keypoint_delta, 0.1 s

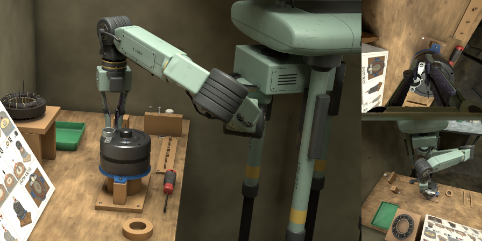R -142 585 1476, 0 100 0, 97 0 25, 14. Base. Camera 768, 2 36 93, 100 -6 0

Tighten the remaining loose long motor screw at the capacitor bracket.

R497501499504500484497500516 B500500500
